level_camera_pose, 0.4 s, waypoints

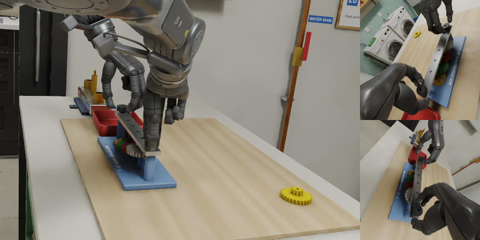R -23 254 747, 0 100 0, -6 0 100, 35, tips 15 22 124, 23 72 125, 6 72 125, -10 40 66, -21 39 59. L -105 255 958, -1 100 1, -94 -1 35, 35, tips 15 -21 124, 23 -72 125, 6 -72 125, -10 -40 65, -22 -39 59. Base. Camera 355, 3 28 96, 99 -10 0
R494564437500600500494500600035t500500500i500500500m500500500r500500500l500500500 L474564489499600501406499535035t500500500i500500500m500500500r500500500l500500500 B500500500

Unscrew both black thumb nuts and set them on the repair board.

R494564437500600500537500593036l501501500 L474564490500600500430499572036r500499501
